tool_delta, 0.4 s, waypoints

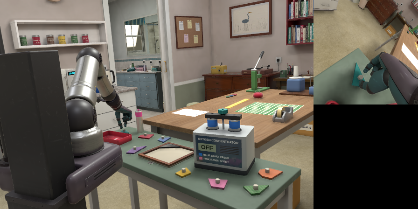R -227 408 1526, 1 100 0, 49 0 87, 11, tips 15 28 125, 15 65 126, 6 44 75, -10 40 66, -21 39 59. Camera 451, -2 19 98, 100 8 0

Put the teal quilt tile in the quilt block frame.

R501500522500500500501t500500500i500501500m500500499l500500500
